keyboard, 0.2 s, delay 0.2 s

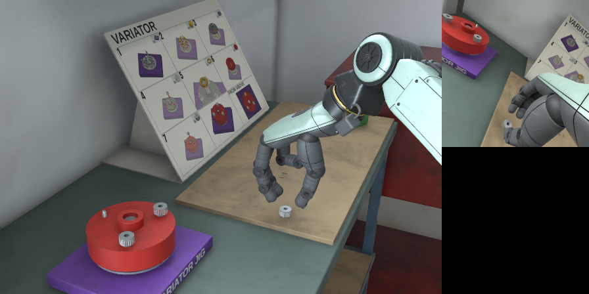R 105 425 713, 0 100 0, -83 0 56, 28, tips 19 32 148, 31 79 149, 8 80 150, -13 49 79. Camera 1278, 0 43 90, 100 0 0

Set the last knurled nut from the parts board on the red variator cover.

> f5 x1
